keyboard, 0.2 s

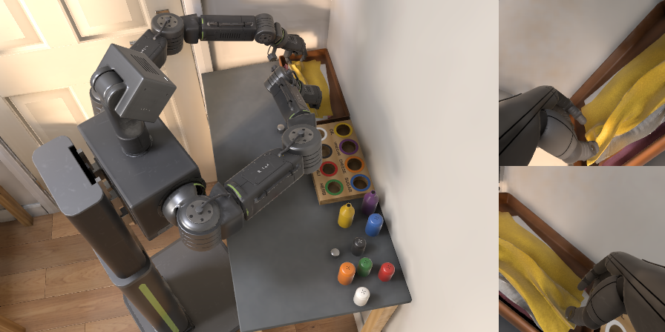R 111 1251 989, 0 99 12, 98 -3 22, 15, tips 13 21 104, 13 59 105, 5 36 62, -8 34 55, -18 33 50. L 78 1251 1175, 2 99 12, -98 4 -19, 16, tips 13 -20 105, 13 -59 105, 5 -37 62, -8 -34 56, -18 -33 50. Base. Camera 1311, -5 85 52, 100 6 0

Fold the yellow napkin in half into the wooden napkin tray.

R> a4 f2 k1 q1 x1 thumb 0 -1 0 index 1 -1 0 L> f3 e1 x1
